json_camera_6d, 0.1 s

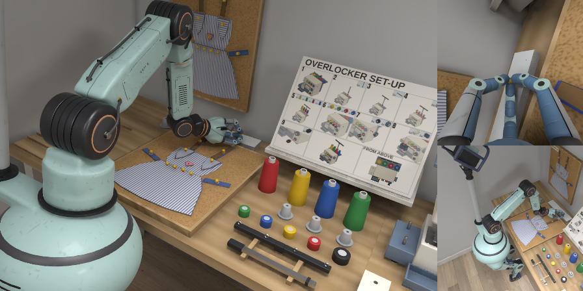R 71 -40 1404, 77 13 62, -38 88 29, 6, tips 0 -10 146, 10 5 146, -9 6 146. Base. Camera 668, 9 -87 -49
{"arm": {"position": [0.071, -0.040, 1.404], "rotation": [0.507, 0.463, -0.727, -0.379, 0.877, 0.295], "gripper": 0.006, "thumb": [0.000, -0.010, 0.146], "index": [0.010, 0.005, 0.146], "middle": [-0.009, 0.006, 0.146]}, "base": [0.000, 0.000, 0.000]}

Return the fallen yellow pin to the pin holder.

{"arm": {"position": [0.071, -0.038, 1.405], "rotation": [0.507, 0.463, -0.727, -0.379, 0.877, 0.295], "gripper": 0.000, "thumb": [0.000, -0.004, 0.143], "index": [0.002, 0.000, 0.141], "middle": [-0.001, 0.001, 0.142]}, "base": [0.000, 0.000, 0.000]}
